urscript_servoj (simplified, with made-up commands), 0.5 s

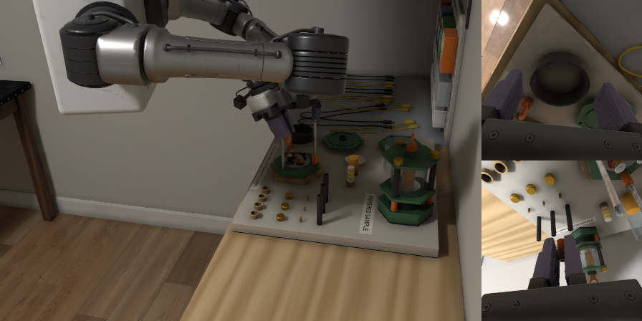R joints 87 10 -109 125 63 -98 -31, 364 -17 192, 38 -23 -90, 52 86 0, 11. L joints 50 58 -77 115 62 -79 -18, 413 287 76, 0 0 -100, 96 27 0, 91. Torso joints 533. Base. Camera 339 -1117 728, -6 87 -48, 100 4 -6
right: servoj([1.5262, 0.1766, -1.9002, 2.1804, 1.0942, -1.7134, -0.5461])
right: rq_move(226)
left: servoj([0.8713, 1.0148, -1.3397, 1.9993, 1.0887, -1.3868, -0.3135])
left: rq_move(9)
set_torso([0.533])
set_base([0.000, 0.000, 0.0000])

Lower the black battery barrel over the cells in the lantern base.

right: servoj([1.6040, -0.0102, -1.8446, 2.0632, 1.2498, -1.7123, -0.4799])
right: rq_move(234)
left: servoj([0.8684, 1.0128, -1.3388, 1.9971, 1.0858, -1.3841, -0.3145])
left: rq_move(0)
set_torso([0.536])
set_base([0.000, 0.000, -0.0002])
